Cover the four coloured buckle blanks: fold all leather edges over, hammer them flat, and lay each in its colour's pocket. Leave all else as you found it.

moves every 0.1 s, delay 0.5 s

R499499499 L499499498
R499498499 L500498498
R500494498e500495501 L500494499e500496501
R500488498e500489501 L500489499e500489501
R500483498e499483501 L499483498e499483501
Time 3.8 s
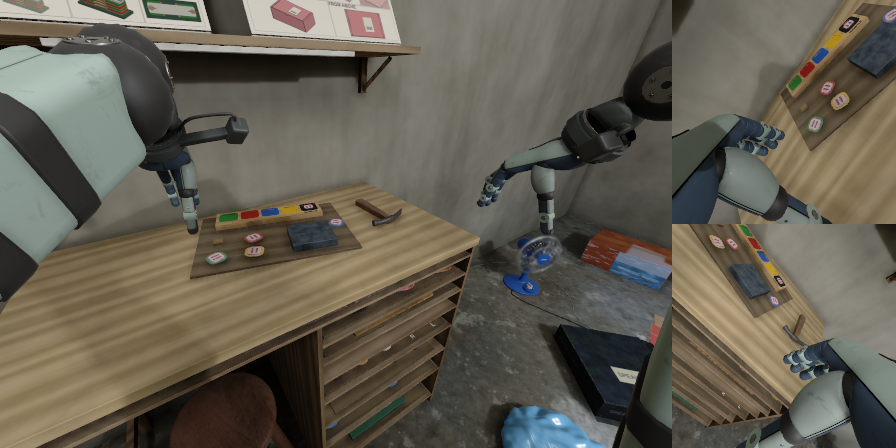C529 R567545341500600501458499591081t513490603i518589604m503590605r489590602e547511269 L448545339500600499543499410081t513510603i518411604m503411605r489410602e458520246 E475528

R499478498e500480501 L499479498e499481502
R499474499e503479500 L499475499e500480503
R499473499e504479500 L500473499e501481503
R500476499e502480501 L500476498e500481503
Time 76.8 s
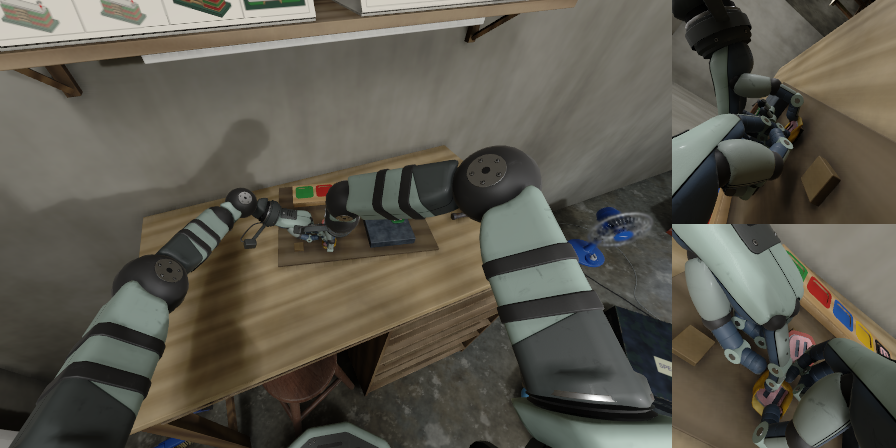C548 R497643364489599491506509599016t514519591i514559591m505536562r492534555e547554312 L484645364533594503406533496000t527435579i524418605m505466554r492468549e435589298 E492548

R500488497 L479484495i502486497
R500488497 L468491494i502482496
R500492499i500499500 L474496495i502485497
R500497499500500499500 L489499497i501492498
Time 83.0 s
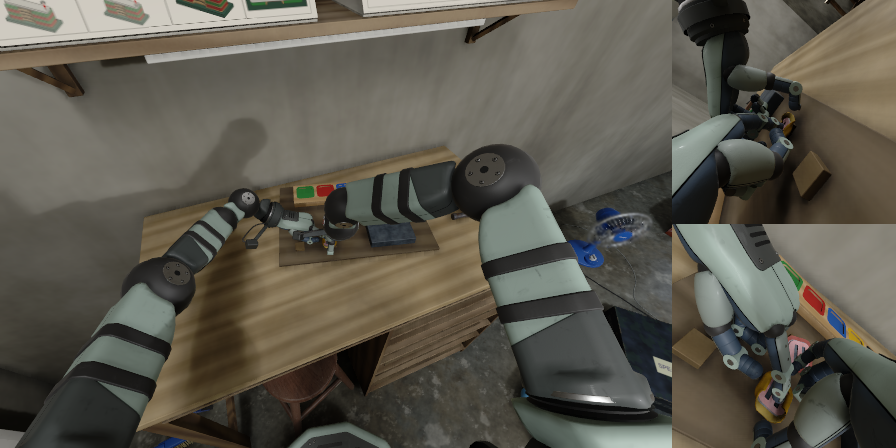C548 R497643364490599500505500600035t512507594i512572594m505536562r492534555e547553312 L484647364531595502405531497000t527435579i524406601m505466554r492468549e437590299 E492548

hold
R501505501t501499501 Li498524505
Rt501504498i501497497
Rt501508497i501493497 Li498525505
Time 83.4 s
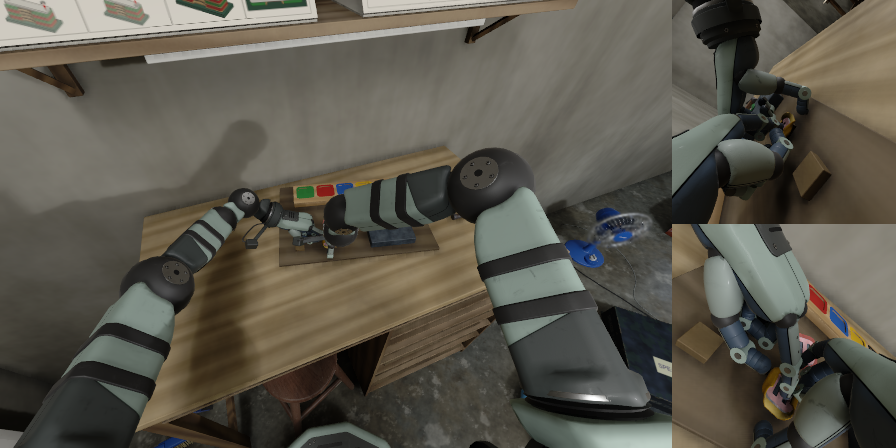C548 R497645364490599502505498600035t512507593i512572594m505536562r492534555e546555313 L484647364530595502405530497000t527435579i524406601m505466554r492468549e437590299 E492548

Rt501511498i501491498 Li498525505
Rt500504500i500499500
Rt501505499i501495499m500500499r500500499 Li498526505
Rt501508498i501492497m500500498r500500497
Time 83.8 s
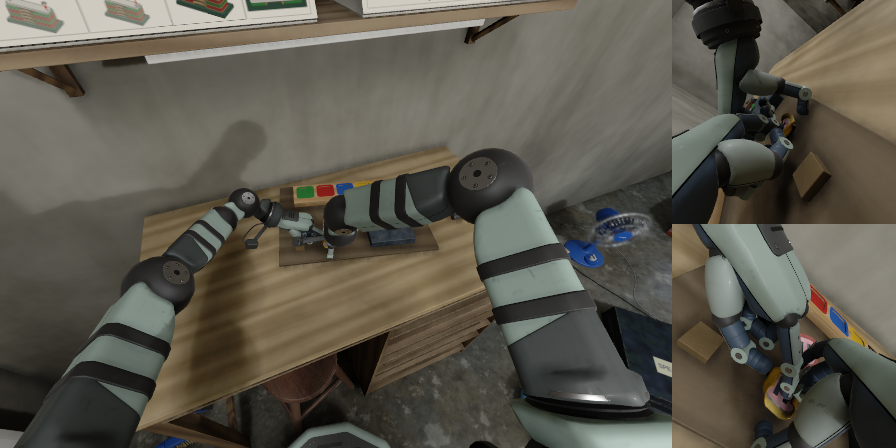C548 R497645364490599502505499600034t512507593i512571594m505536562r492534555e546555313 L484647365530595502405530497000t527435579i524406602m505466554r492468549e437590299 E492548

R501501501499500500500t501509498i502490497m500500497
R501499502498500501500i501492498
R501497502498500501500t500508498m500500497r500500498 Li497526504
R501496502499500500500r500500498 Li497527504
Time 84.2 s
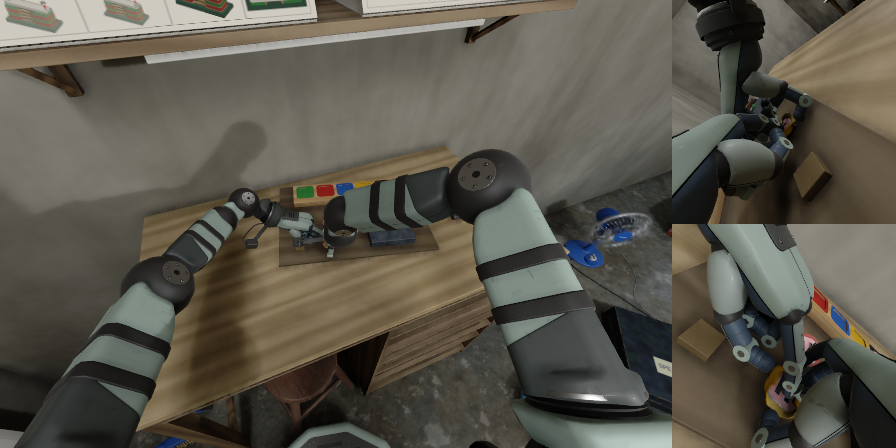C548 R497646364490599502505498600023t513515591i513565592m505536561r492534555e546555313 L484647364530595502405530497000t527435579i524407602m505466554r492468549e437590299 E492548

R501495502m500500497r500500498
Rr500500498
R501496501499500500500 Li497527505
R501497501498500500500t501510498i501491497m500501498r500500498 Li497528505
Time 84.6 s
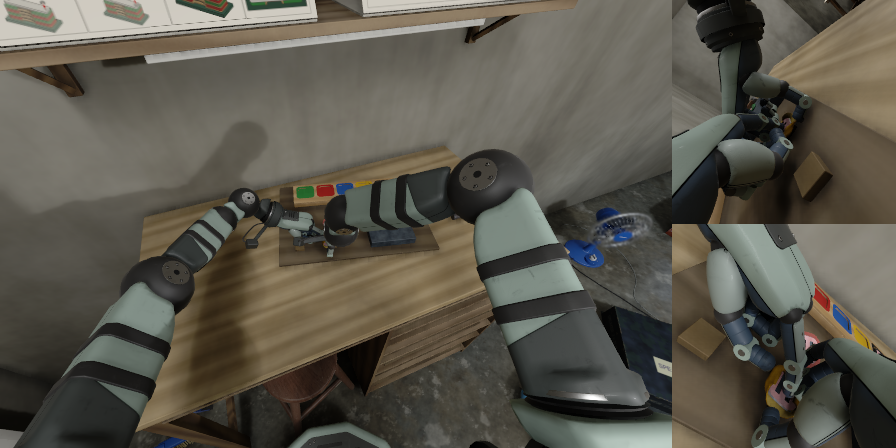C548 R497646364489599500505501600020t513517591i514562591m505536558r492534552e547555312 L484647364530595502405530497000t527435579i525407602m505466554r492468549e437590299 E492548

R501497501497500500500
R501497501497500501500
R501498501497500501500t501510497i501491497m500501499r500501499
R501498501496500500500 Li496529505
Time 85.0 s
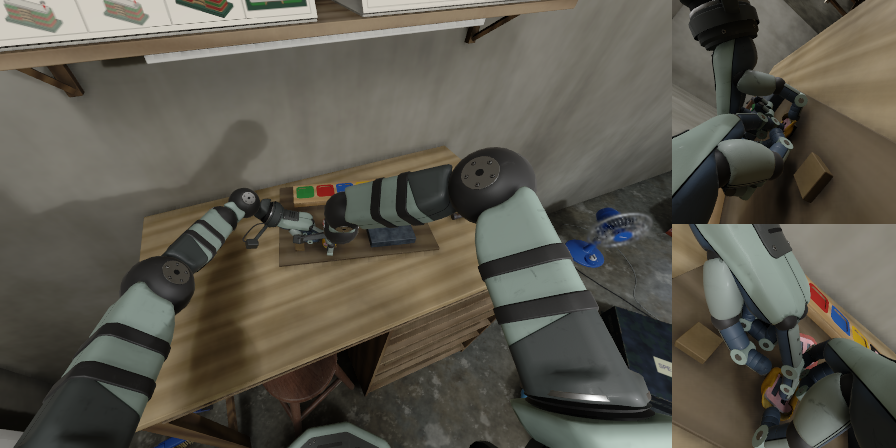C548 R497644364490599499505502600019t513518590i514561591m505536555r492534550e547554312 L484647364530595502405530497000t527435579i525407601m505466554r492468549e437590299 E492548

R501498501495500500500t501505498i501496499m500500501
R501498501495500501500m500499502r500501501
R501498501495500501500
R501499502496500500500 Li496530505
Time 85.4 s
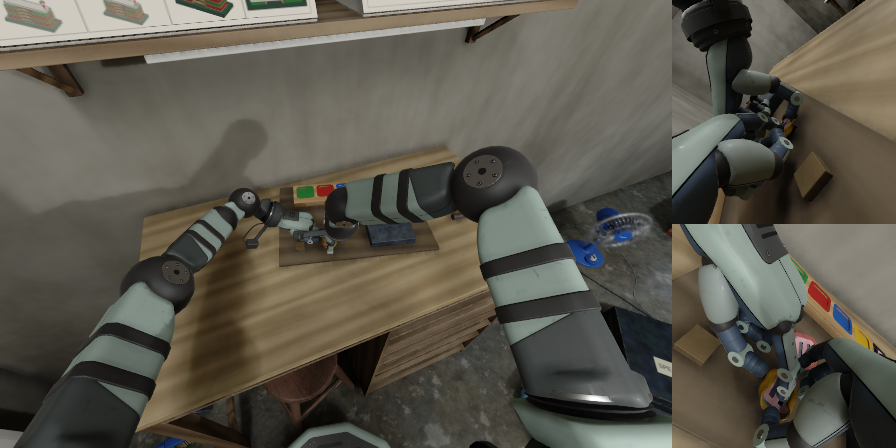C548 R497644364489599495505506600019t513518592i514560591m505537553r492534548e547554312 L484647364530595502405530497000t527435579i525407601m505466554r492468549e437590299 E492548

R500499502497500500500t500504499i500495498m500500501
Rr500500501 Li496529505
Rt500498501i500500499m500499507r500498506
R501499500500500500500t500497501
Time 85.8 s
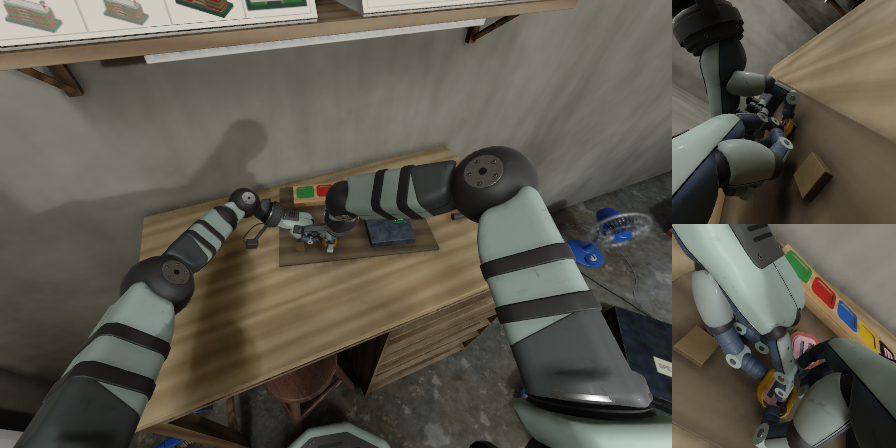C548 R497643364489598487505514599016t514520590i514560592m505537555r492535549e547554312 L484647364530595502405530497000t527435579i524407601m505466554r492468549e437590299 E492548

R501500500503500500500m500500505r500499505
R501502499508500500500m500501502
R501503499509500500500i500499500
R501503500505500499500
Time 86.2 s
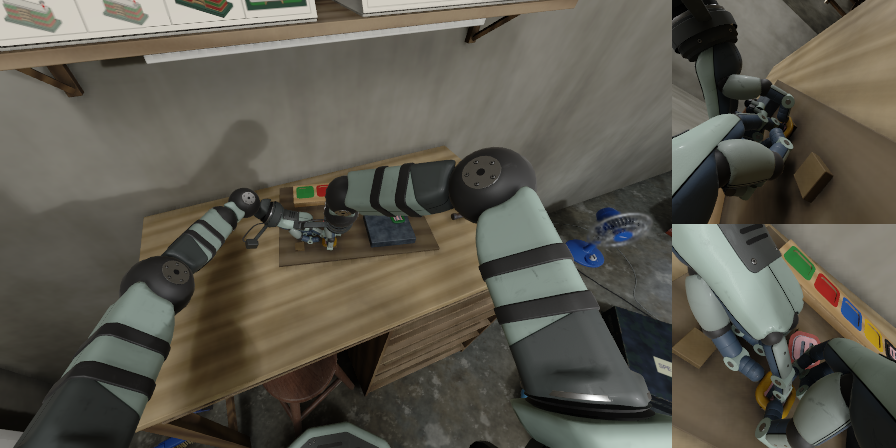C548 R497643364489598485505516599013t514522590i514560592m505537557r492535551e547554312 L484647364530595502405530497000t527435579i524407601m505466554r492468549e437590299 E492548

R501501501t500496500i500502500 L499509497i497528505
R501498500500500500500t500493500i499506500 L496495497
R501495500i499507500 L492484498
R500492499i499504500 L487479498i499521503
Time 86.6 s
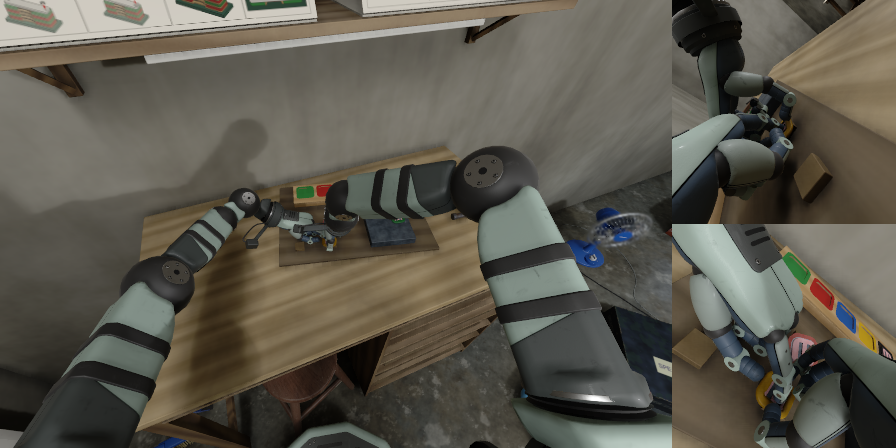C548 R497643364489599493505507600016t514520591i514561591m505537562r492534555e547554312 L484647364530595502405530497000t527435579i524407601m505466554r492468549e437590299 E492548

R499489498i500501500 L480480496i501500500
R500488498 L469487495i502486498
R501490498 L471494495i502482496
L484498497i502483496
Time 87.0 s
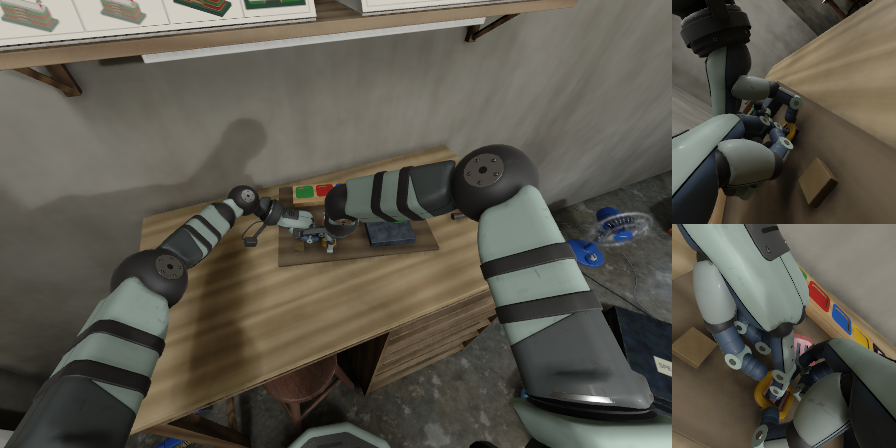C548 R497642363489599494505506600025t514514591i513566591m505537562r492534555e546552310 L481643362526596500404526496000t527435580i521429606m505466554r492468549e434583298 E492548

hold
Li501494498
Li500498499
hold
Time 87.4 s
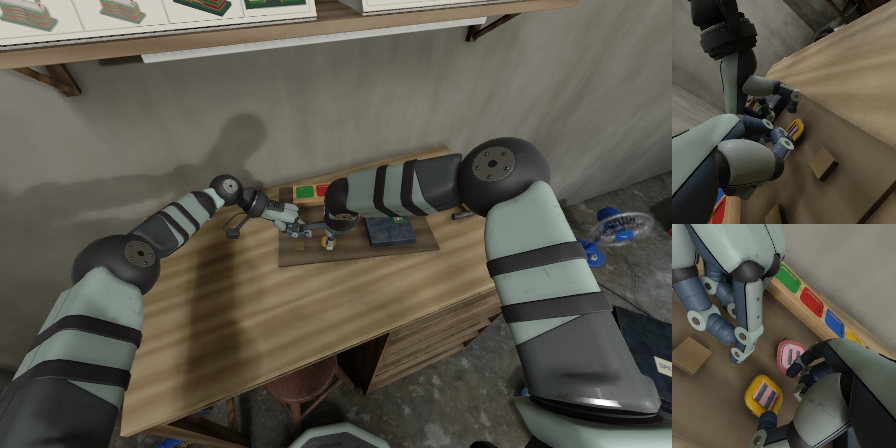C548 R497638363489599495505506600026t514513591i513566591m505537562r492534555e548550310 L472638362525597501403525496000t527435580i523419605m505466554r492468549e428578297 E492548

hold
R499499498
hold
hold
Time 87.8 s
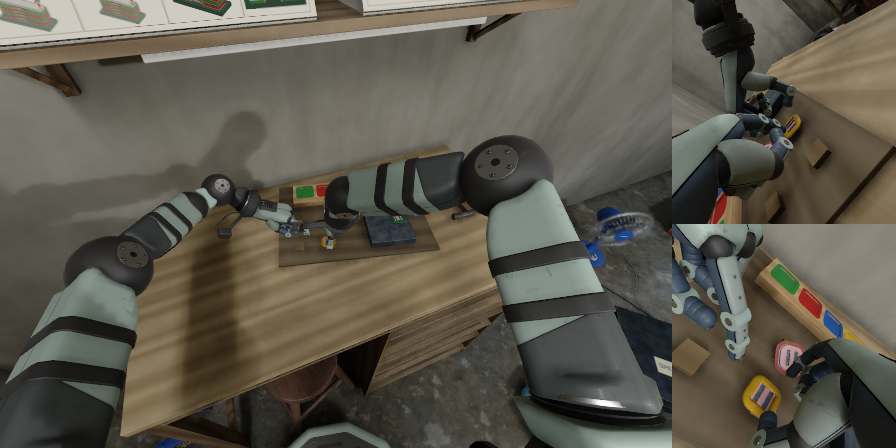C548 R497638363489599495505506600026t514513591i513566591m505537562r492534555e548549309 L471638362525597501403525497000t527435579i524408602m505466554r492468549e427578297 E492548

hold
R498506498502497494500
R497512498504495489500
R497513498503497492500
R499511499502499497500e493512503
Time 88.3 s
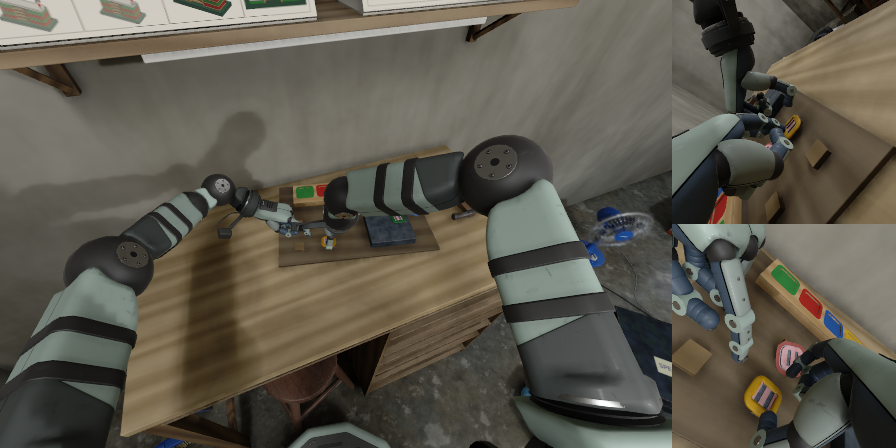C548 R497638363489599495505506600026t514513591i513566591m505537562r492534555e547549309 L471638362525597501403525497000t527435579i524408602m505466554r492468549e427578297 E492548

R501506499
R502502499500500500500
L501499497
hold
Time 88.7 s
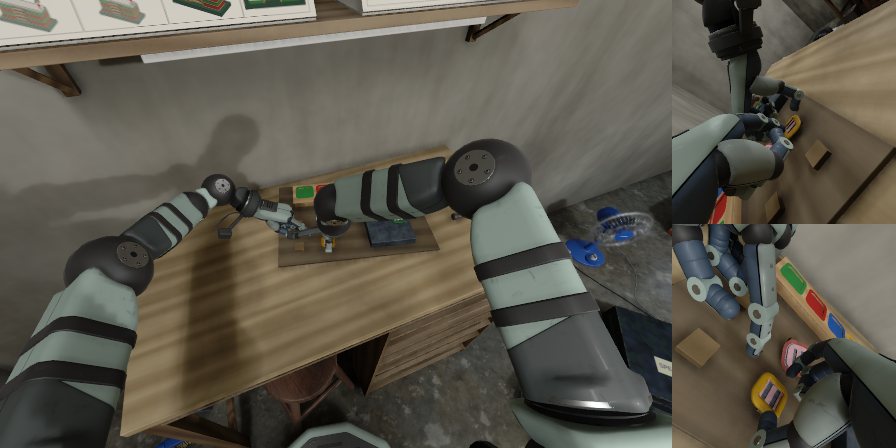C548 R496642363499600498501502600026t514513591i513566591m505537562r492534555e541551309 L471638362525597501403525497000t527435579i524408602m505466554r492468549e428578297 E492548

R500499499t500502500i500498500
Rt500505500i500495500
Rt501509500i501492500
Rt501510500i501490500
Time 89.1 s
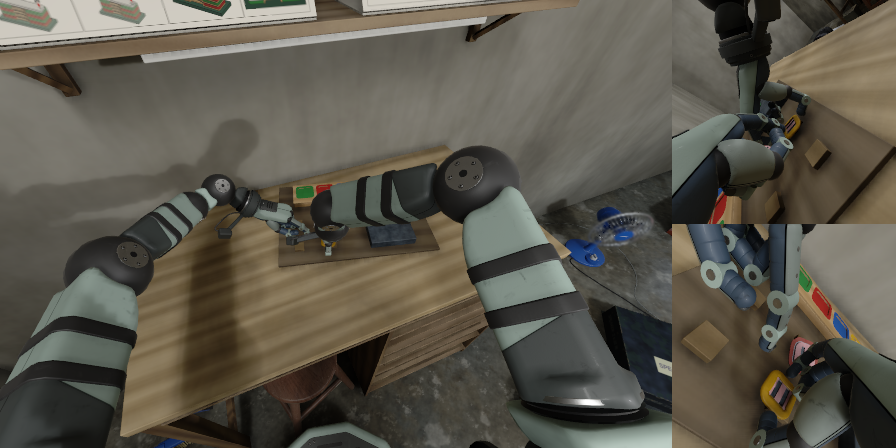C548 R496644363500600498501502600026t514513591i513566591m505537562r492534555e541553310 L471638362525597500403525497000t527435579i524408602m505466554r492468549e427578297 E492548

Ri501490501
Rt499498500i500499500
Rt499498498i501497497m500500499r500500499
Rt499500498i501496497m500500497r500500497
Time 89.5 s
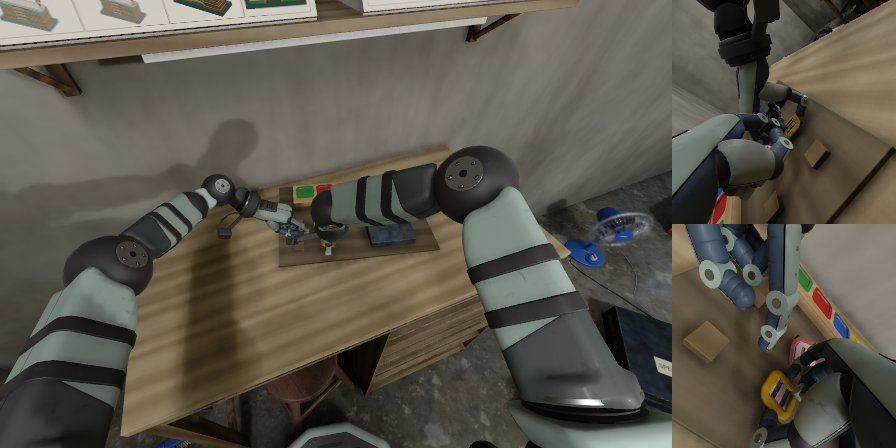C548 R496643363500600498501502600017t514518591i514560591m505537562r492534555e541553310 L471638362525597501403525497000t527435579i524408602m505466554r492468549e427578297 E492548

Ri500498499
Rt501504499i501496499m500500497
Rt501505499i501495499m500500497r500500498
Rt501505499i501494499r500500498
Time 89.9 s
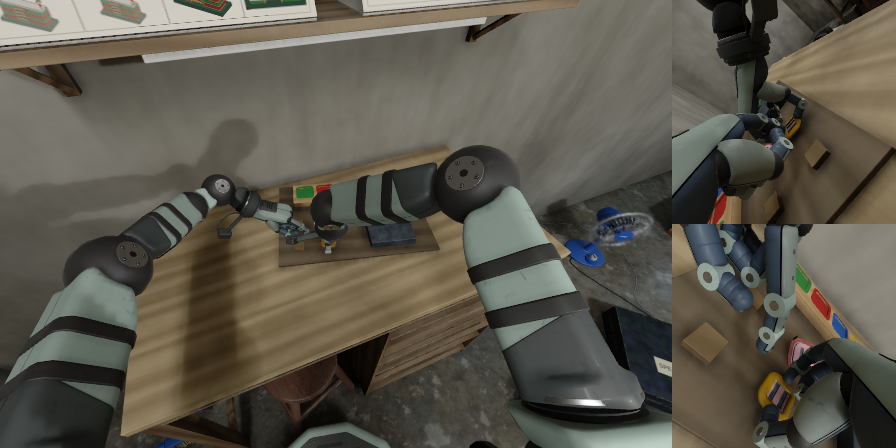C548 R496643363500600498501502600017t514517591i514558591m505537562r492534555e541553310 L471638362525597501403525497000t527435579i524408602m505466554r492468549e427578297 E492548

Rt500506498i501493498m500500497r500500498
hold
R501497499i501492497m500500498r500500498
R501493499m500500498r500500498
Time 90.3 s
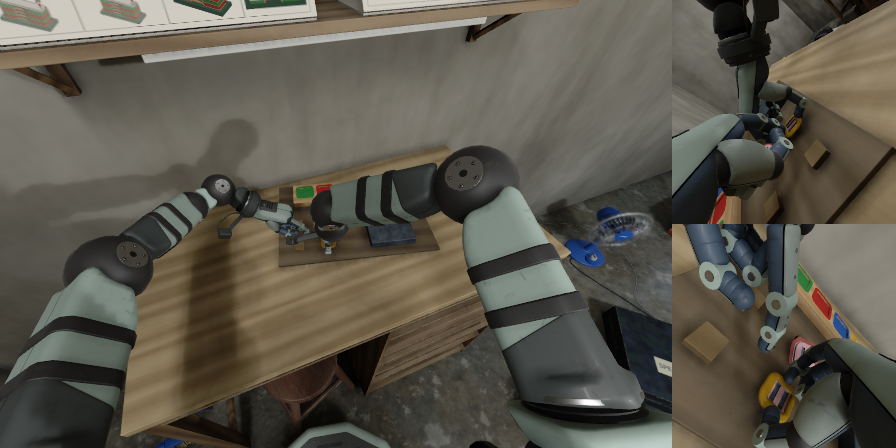C548 R496643363500600498501502600017t514518591i515558591m505537558r492534552e541553310 L471638362525597501403525497000t527435579i524408602m505466554r492468549e427578297 E492548

R500489500
R501487500
R509484503500499500500m500501498r500501499
R518484506500498500500
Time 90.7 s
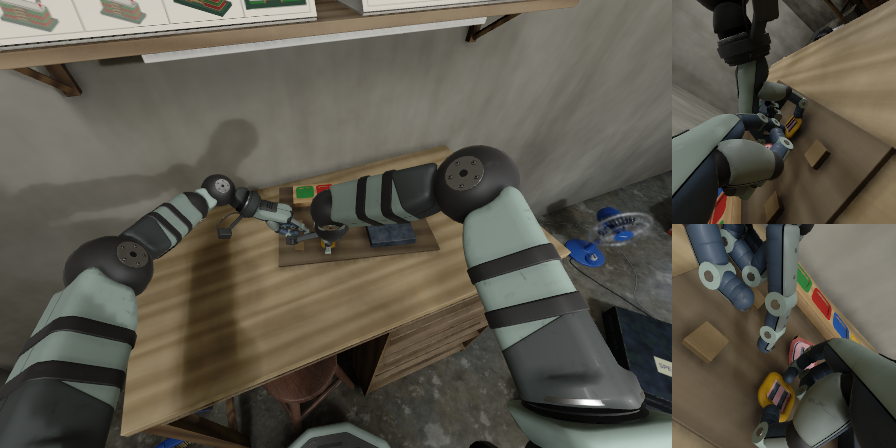C548 R496643363500600498501502600016t514518591i514558592m505537555r492534550e541553310 L471638362525597501403525497000t527435579i524408602m505466554r492468549e427578297 E492548

R530489512500496500500
R538496516500495500500
R542499518500494500500r499501499
R542500518500494500500
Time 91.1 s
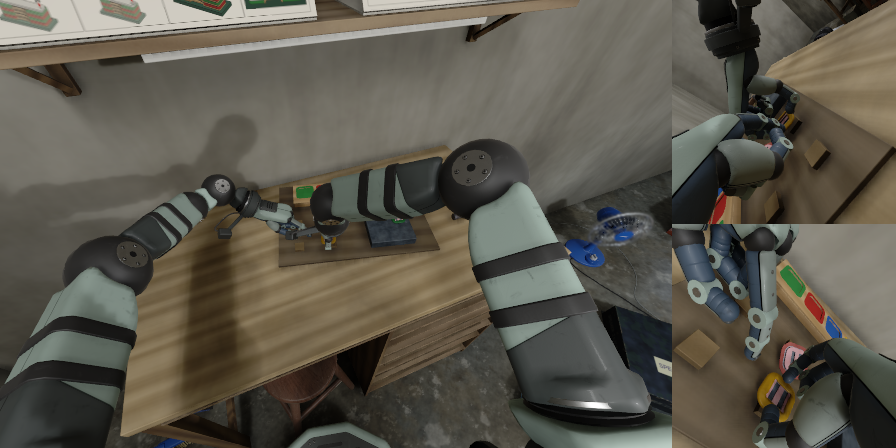C548 R497638363500600498501502600017t514518591i514558592m505537554r492534549e543549309 L471638362525597501403525497000t527435579i524408602m505466554r492468549e428578297 E492548

R538500516500495501500
R533501514500496501500
R528501512500497500500
R522502509500497500500
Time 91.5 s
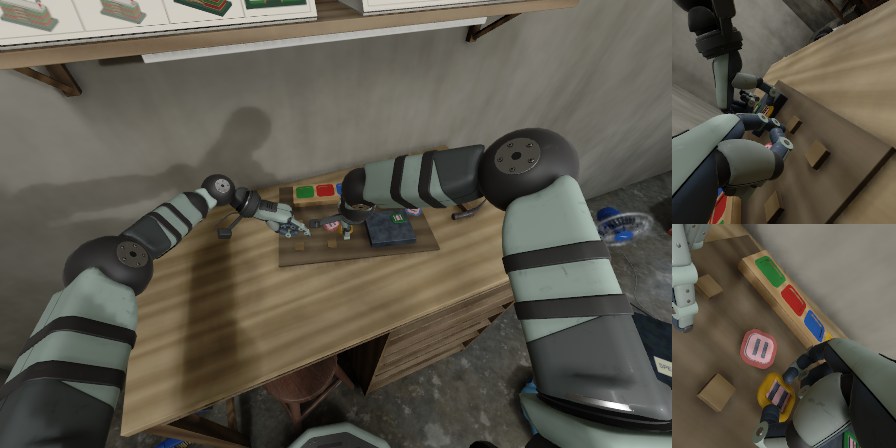C548 R512635370500600498494502600017t514518591i514558592m505538552r492535548e556547308 L471638362525597501403525497000t527435579i524408602m505466554r492468549e427578297 E492548

R513501505
hold
hold
hold
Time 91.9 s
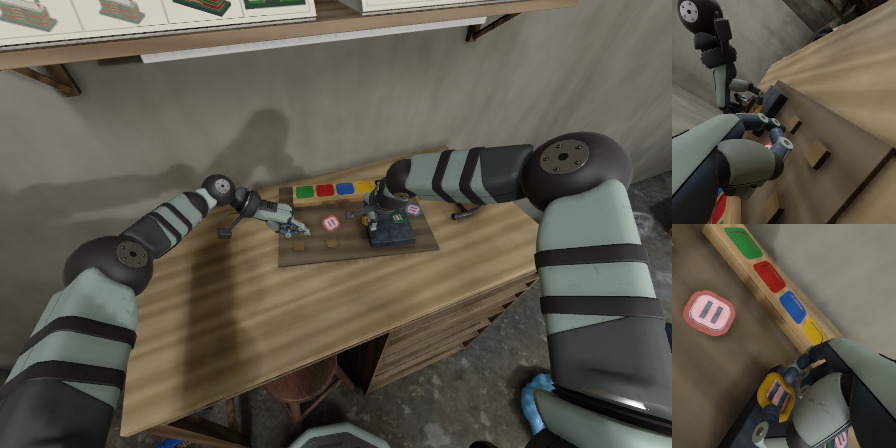C548 R526636376500600498488502599017t514518591i514558592m505538552r491536547e566548308 L471638362525597501403525497000t527435579i524408602m505466554r492468549e427578297 E492548

hold
hold
R499499499
hold
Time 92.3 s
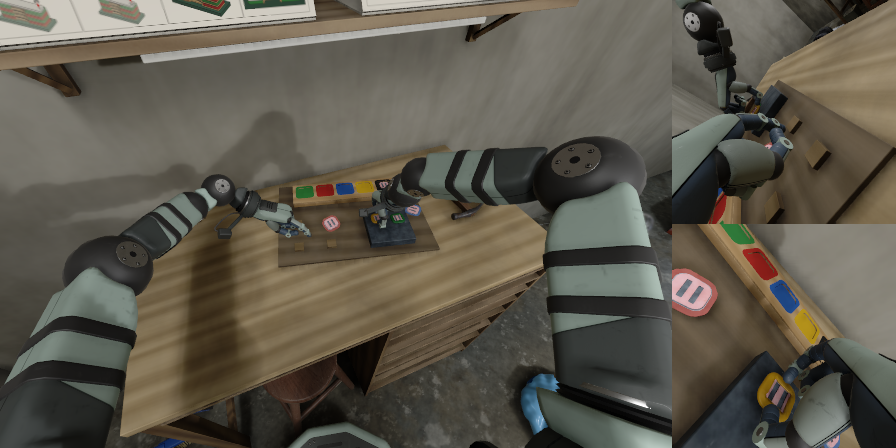C548 R530636378500600498486502599017t514518591i514558592m505538552r491536547e569549307 L471638362525597501403525497000t527435579i524408602m505466554r492468549e427578297 E492548

hold
hold
R497502500501498500500
R495506500501496500500
R497507500500497500500
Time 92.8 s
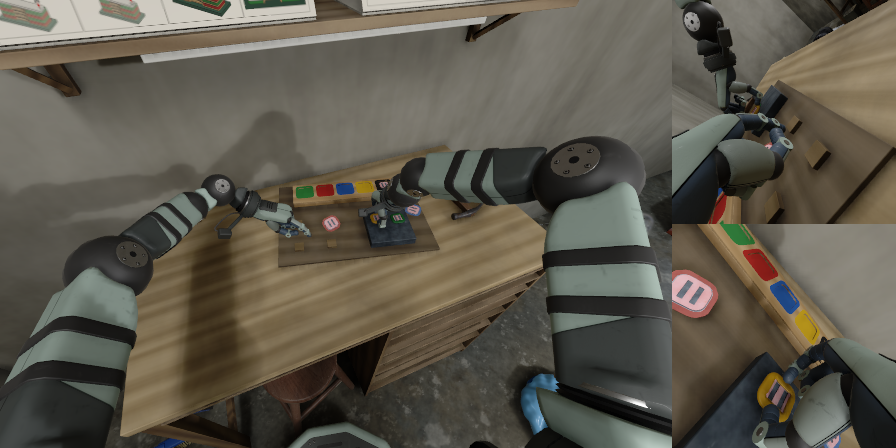C548 R529636378500600498486502599017t514518591i514558592m505538552r491536547e568548307 L471638362525597501403525497000t527435579i524408602m505466554r492468549e427578297 E492548

R499505499
Re500507503
Rt501504499i501494498
R500500499t500501499i500498499
Rt500499500i500501500
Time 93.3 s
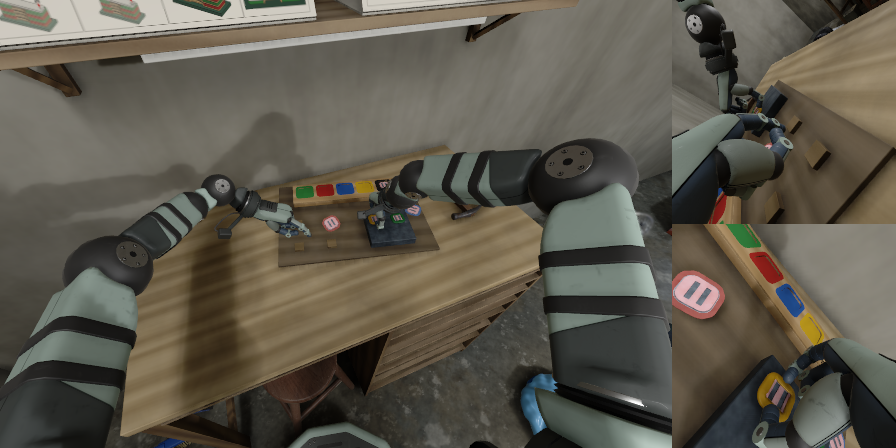C548 R528638378500600498482502598017t514518591i514558592m505538552r491536547e568550308 L471638362525597501403525497000t527435579i524408602m505466554r492468549e427578297 E492548

hold
Rt499498500i500502500
hold
Rt499497500i499504500m500499503r500499502
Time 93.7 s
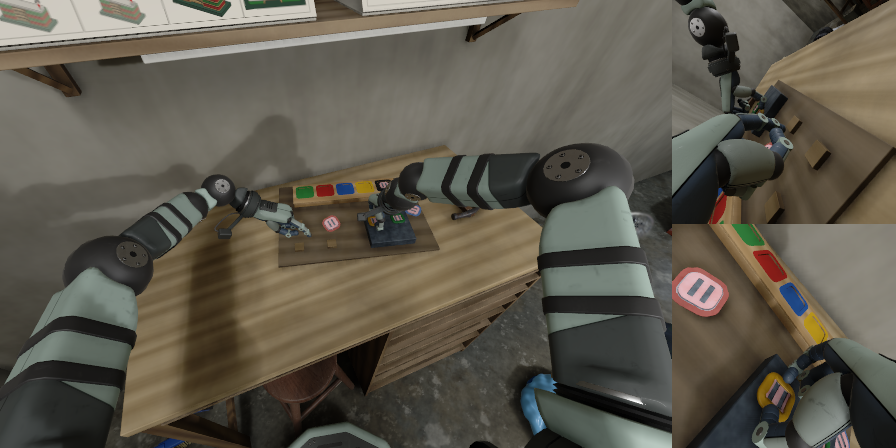C548 R528639378500600498482502598017t515518591i514558592m505538552r491536547e568551308 L471638362525597501403525497000t527435579i524408602m505466554r492468549e427578297 E492548

Rt499494500i499507500m500499506r500499504
Rt499496500m500498506r500499504
Rm500499506r500499505
Rm500500504r501499504
Rm500501503r501499504
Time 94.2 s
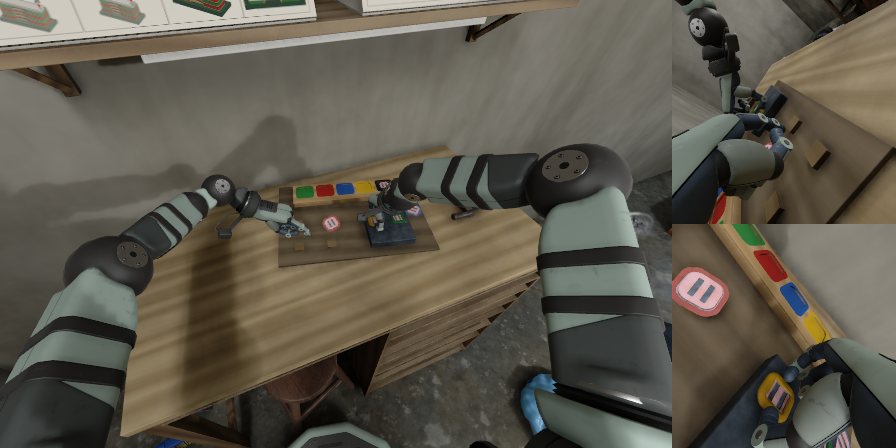C548 R528640378500600498482502598020t514516591i514561592m505538553r491536547e568551308 L471638362525597501403525497000t527435579i524408602m505466554r492468549e427578297 E492548

hold
Rm500500501r500500501
hold
R500498499 L502499497500499500500
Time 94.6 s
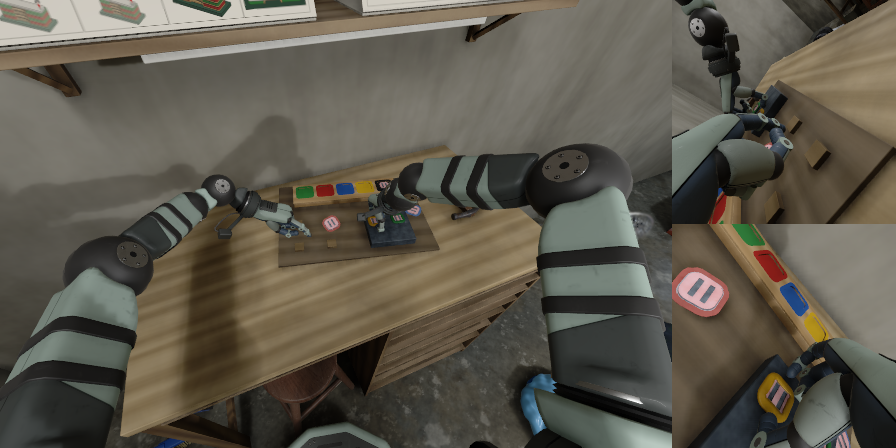C548 R528640378500600498482502598027t513512591i513567592m505536560r491534553e568551308 L471638362525597501403525497000t527435579i524408602m505466554r492468549e427578297 E492548

R500495499 L507497493500492500500
R500492499 L511495487501484500500
R500489498 L512494482501478500500e506442494
R501485498 L513495480501475500500e513447492
R495486499500498500500 L514497481501474500500
R484491500500495500500 L513499483501473500500
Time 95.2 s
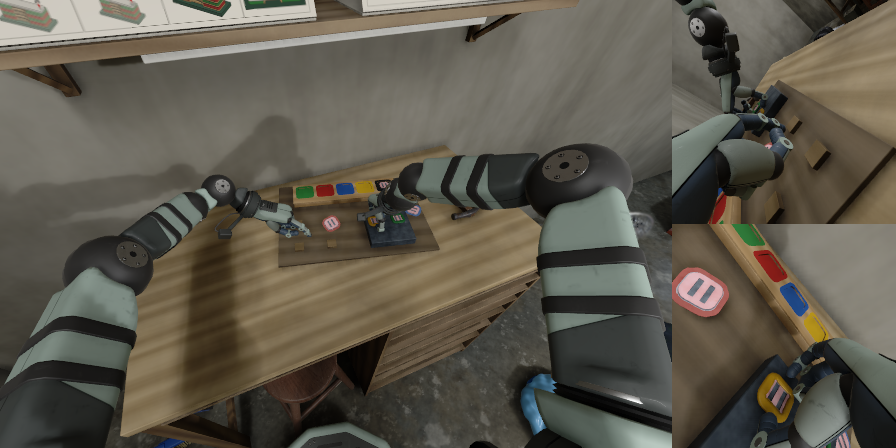C548 R528639378500600498482502598027t513512591i513567592m505536562r492534555e568551308 L472638361525597501403525492000t527435579i524408602m505466554r492468549e427573297 E492548

R473496501500493500500 L512500484500473500500
R467499502500491500500 L512500483500473500500
R464500501500489500500 L513500483501473500500
R464500501500489500500 L513500484501474500500
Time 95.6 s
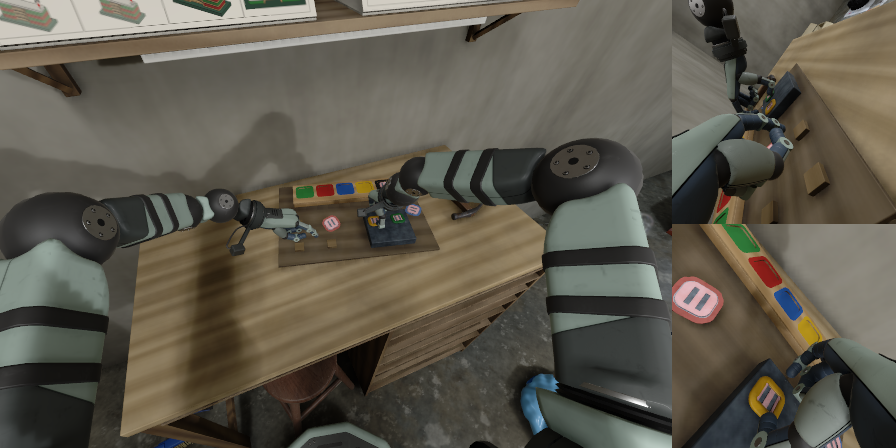C548 R528634378500600498482502598027t513512591i513567592m505536562r492534555e568548307 L476636355523597510410525464000t527435579i524408602m505466554r492468549e430550293 E492548

R467501501500490500500 L513501484501474500500
R470504501500491500500 L514502483501474500500
R474506501501493500500 L515504482501474500500
R480508500501494500500 L516506482501474500500
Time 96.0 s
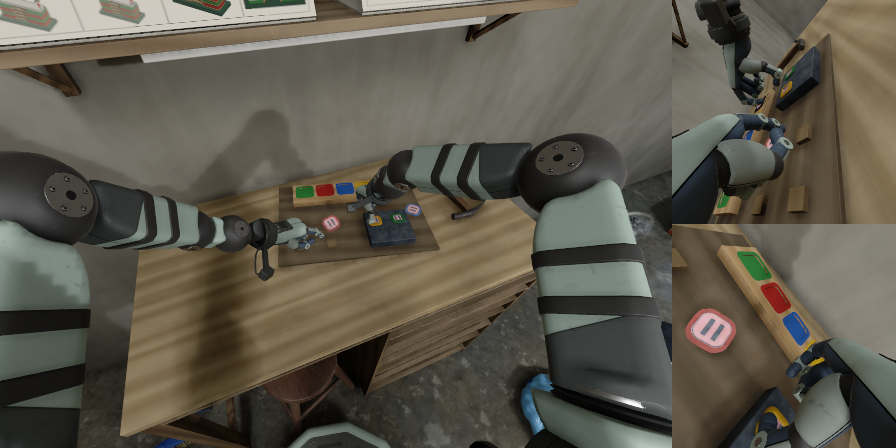C548 R516633379500600498471502596027t513512591i513567592m505536562r492534555e561549309 L482637349516597518431524432000t527435579i524408602m505466554r492468549e437538289 E492548

R486507499 L513504486501479500500
L506501493501489500500
L500500498
R499499500500500500500
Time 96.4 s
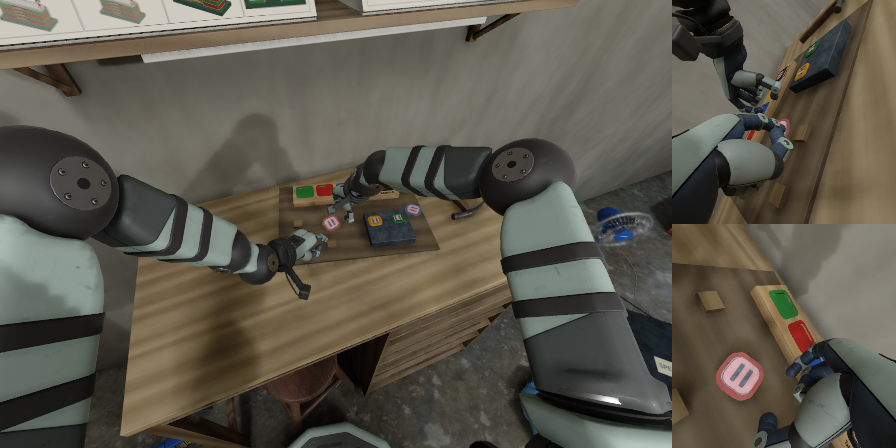C548 R503634380501600498458502590027t513512591i513567592m505536562r492534555e551552311 L487638342508597524461525411000t527435579i524408602m505466554r492468549e452534287 E492548

hold
hold
hold
hold
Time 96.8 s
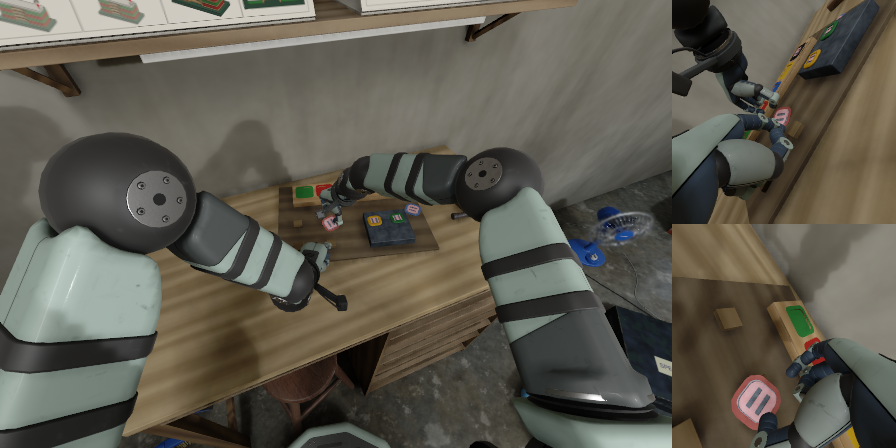C548 R498637381501600499454502589027t513512591i513567592m505536562r492534555e548554311 L490639338502596527483526405000t527435579i524408602m505466554r492468549e461536287 E492548

R501499499
hold
hold
hold
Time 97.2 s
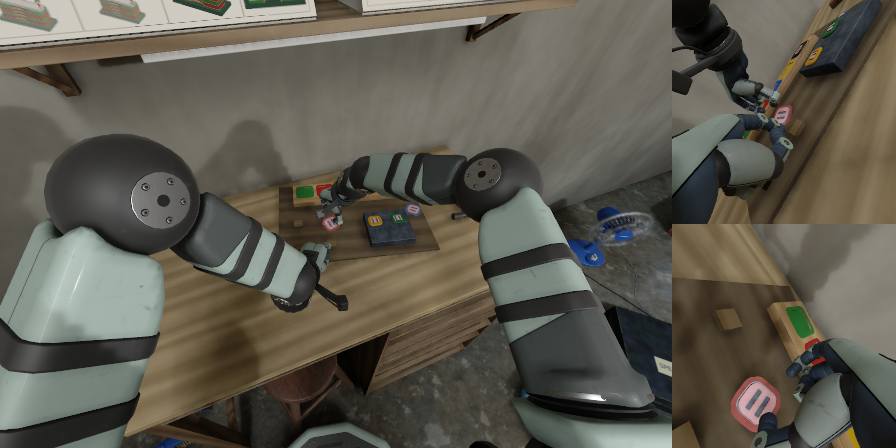C548 R498637381501600498454502589027t513512591i513567592m505536562r492534555e548555311 L490639338502596526483526405000t527435579i524408602m505466554r492468549e462536287 E492548

R500502497507498502500t501504500i501496500
R501505495514497503500t500503499i500497499
R501507493516496503500t500501500i500499500
R500507494516496503500i500499500e516508502
R500508496514497503500t500501500i500497500e513512503
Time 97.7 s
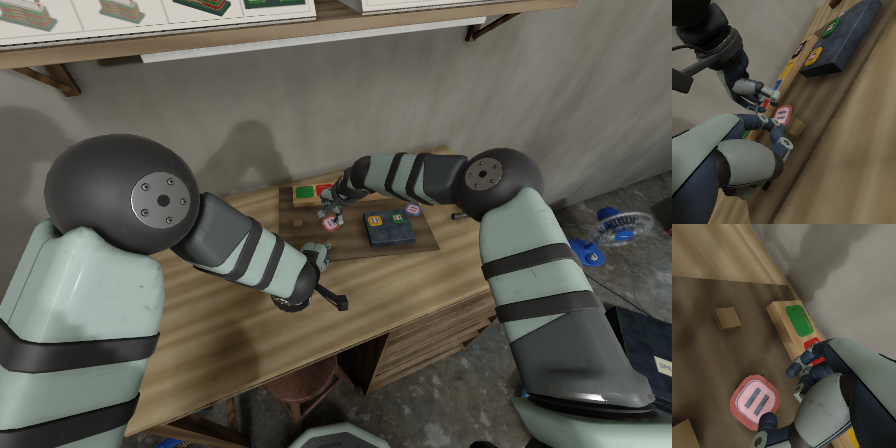C548 R498637381501600498454502589027t513512591i513567592m505536562r492534555e549554311 L490639338502596526483526405000t527435579i524408602m505466554r492468549e462536287 E492548

R500510497512498503500t500499500i500499500e507512503 L499500500
R500511499t500500499i500499500
R498510500t501501500i500501500
R498507500
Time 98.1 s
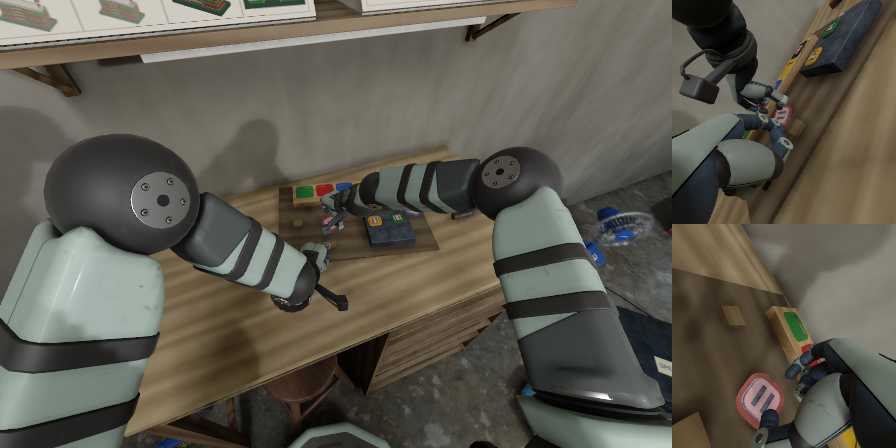C548 R498639380497598519449481584023t513514591i513564591m505536562r492534555e555555312 L490639338502596526483526405000t527435579i524408602m505466554r492468549e462536287 E492548

R498504499502501499500 Li501499500
Rt500502500i500497500
Rt501505500i501493500
Rt501508500i501490500 Li502498499
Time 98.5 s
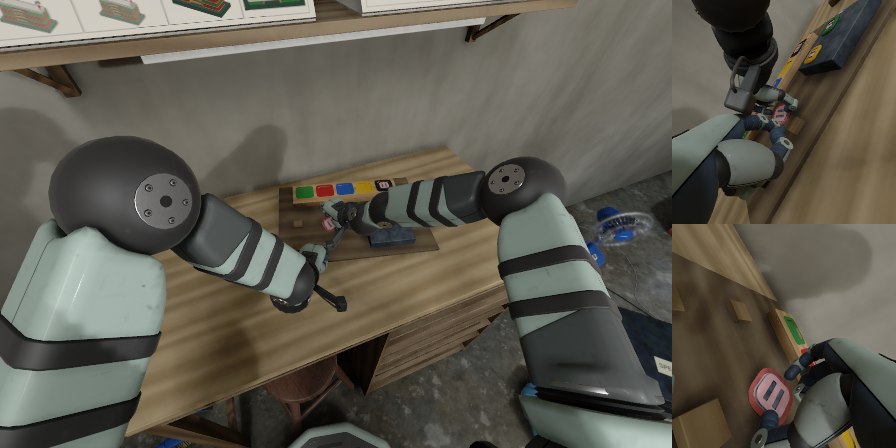C548 R498643380493596528448472581022t513515590i514562591m505536562r492534555e557559312 L490640338502596526483526405000t527435579i523409602m505466554r492468549e462536287 E492548

Rt501511501i500495501
Rt500501500i500500501
R499504499t500502499i500497499m500500499r500500499
Rt500504497i501494497m500500497r500500498
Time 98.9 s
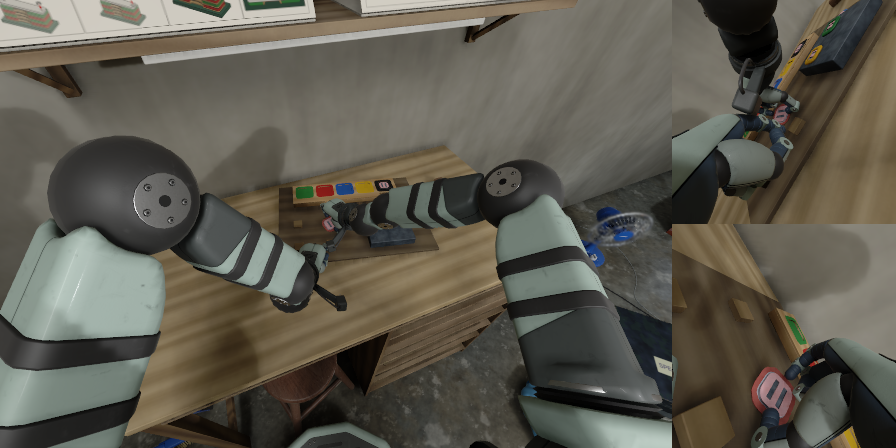C548 R498643381492595529448471580019t513517590i514560591m505536562r492534555e558559313 L490640338502596526483526405000t527435579i523409602m505466554r492468549e461536287 E492548

Rt500505498r500500497
Rm500500497
Rm500500497r500500498
Rr500500498
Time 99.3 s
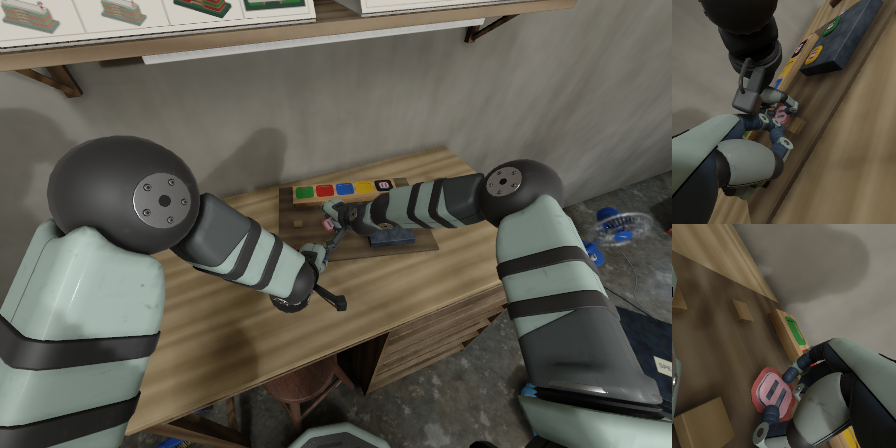C548 R498643381492595529448471580017t514518591i514558592m505536562r492534555e558559313 L490640339502596526483526405000t527435579i524408602m505466554r492468549e461536288 E492548

hold
Rm500500497r500500498
R499501498
R499498497r500500498 Li500498499
R499494496m500501498r500501498
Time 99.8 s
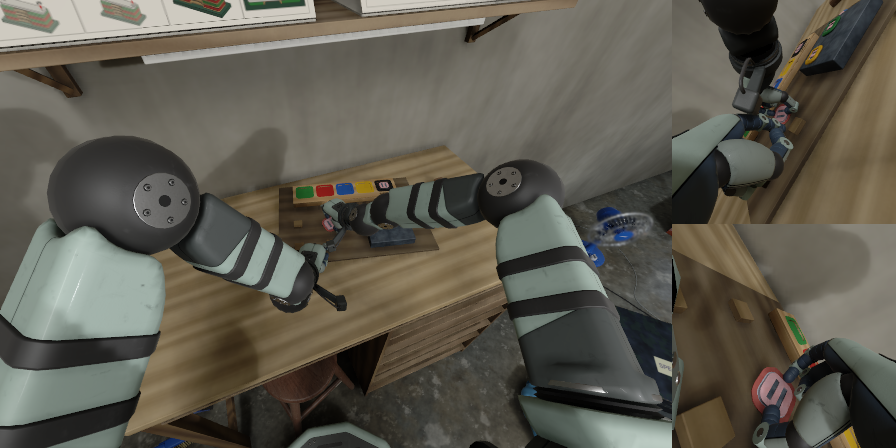C548 R498643381492595529448471580016t514518591i514558591m505536557r492534551e558559313 L490640339502596526483526405000t527435579i524408602m505466554r492468549e461536288 E492548

R499489495
R499485493501500499500 L501499498e497502502
R499482489500498498500 L500500497e493504504
R500485489498492497500r500501499 L499501498i500501501e491506505
R500491490495483495500 L499502498e491506505
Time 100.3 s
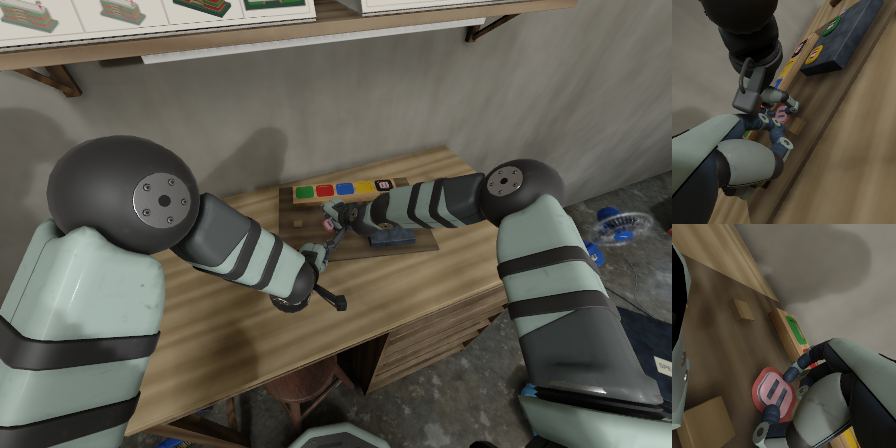C548 R498643380492595529448472580016t514519591i514558591m506537554r492534549e558558312 L490640338502596526483526405000t527435579i524407602m505466554r492468549e461536287 E492548

R500496490494477494500 L499502498i500502501e491506505
R500498490493475495500 Le491506505
R500499488493475495500 L500501497
R499500486493475494500 L499501498e491506505
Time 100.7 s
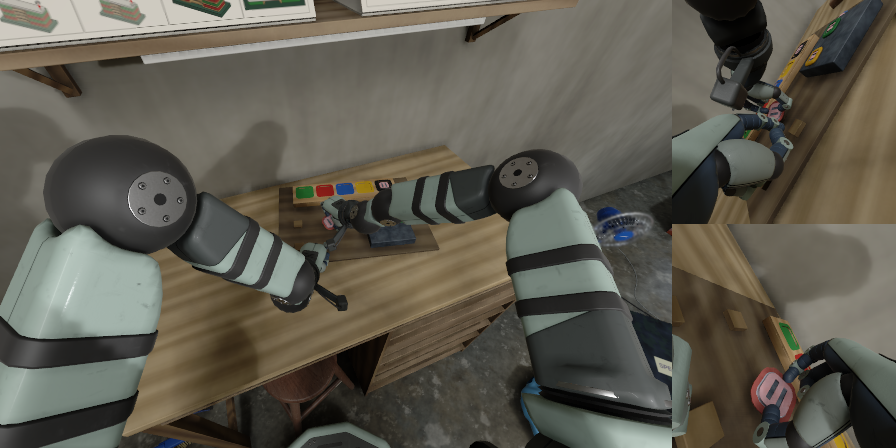C548 R498637377493595529445472579017t514519591i514558591m505538553r492535548e560552310 L490640338502596526483526405000t527435579i524406601m505466554r492468549e459537288 E492548

R499500485494475494500 L499502497e491507505
R499501485493475495500 L498502498
R499501485493475494500 L499501498
R499500485493475494500 L500501498
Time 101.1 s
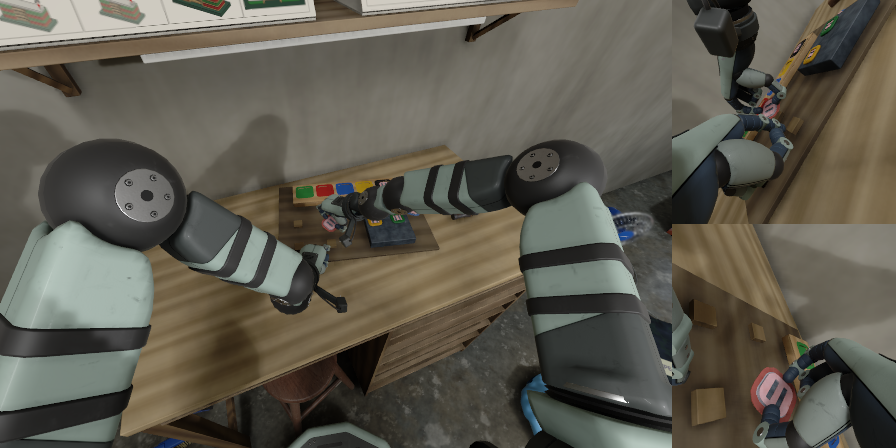C548 R498636373493598518420484558017t514519591i514558591m505538553r492536547e562551310 L490640338502596526483526405000t527435579i524408602m505466554r492468549e456539289 E492548

R499500487494481496500
R499500493497491498500
hold
hold
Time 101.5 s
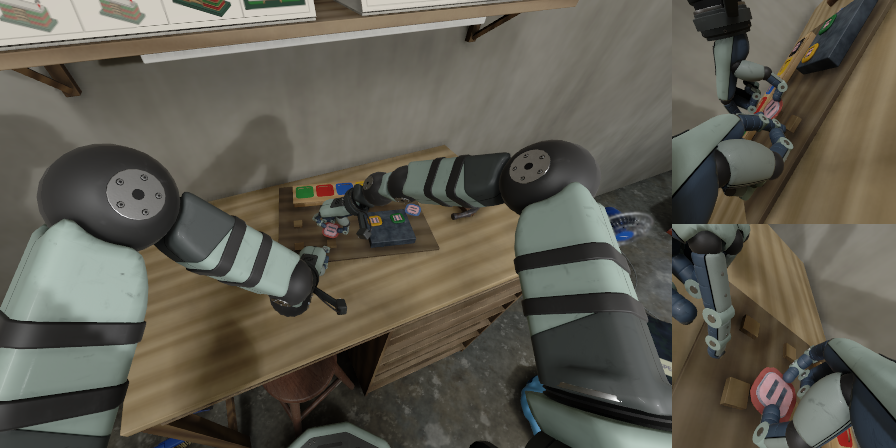C548 R498636366497600506404495527017t514519591i514558591m505538553r492536547e559552310 L490641337502596526483526405000t527435579i524408602m505466554r492468549e454540291 E492548

hold
R500499499500500500500
R500501499
R500507500 L500500501
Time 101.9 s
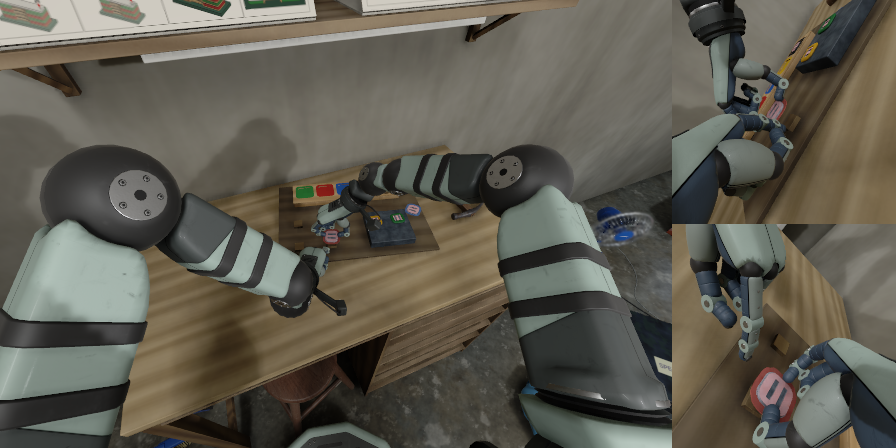C548 R498636363502600500400502505017t514519591i514558591m505538553r492536547e555553311 L490642337502596526483526405000t527435579i524408602m505466554r492468549e454541291 E492548

R500513500 L500501504
R500514500 L500502505
R500511499 L500501505
R500506499 L501500504
Rt500504498i501495498r500501500 L501500503
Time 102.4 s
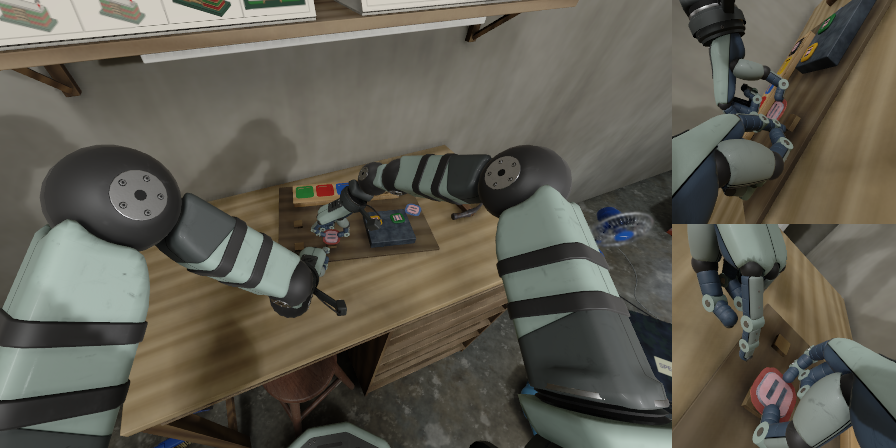C548 R498638363502600500400502505017t514519591i514558591m505538553r492536547e555554311 L490642337502596526483526405000t527435579i524408602m505466554r492468549e454541291 E492548

Rt500501500i500498500r500501500 L500500501
Rt500499500i500501500r500499500
Rr500499500
Rt500498500
